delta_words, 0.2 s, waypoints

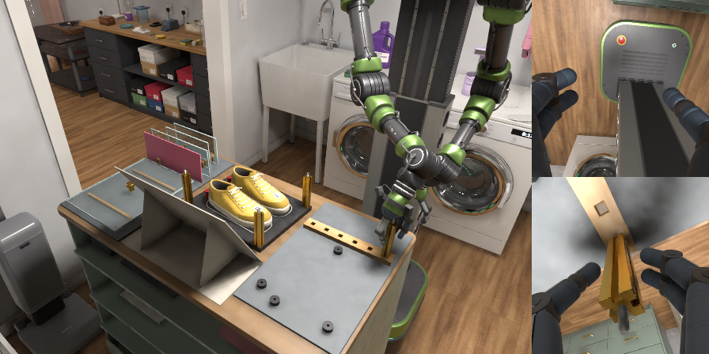R 359 784 879, 2 100 2, 84 -3 54, 39, tips 0 -28 146, 12 27 146, -12 28 146. L 513 921 1142, 0 100 0, -81 0 59, 83, tips 0 51 145, 12 -49 147, -12 -50 146. Base. Camera 1748, 0 55 83, 100 0 0

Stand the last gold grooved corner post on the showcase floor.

R right 0 close 9t500510500i500495502m500500500 L right 0 open 1t500500500i500500500m500500500 B500500500
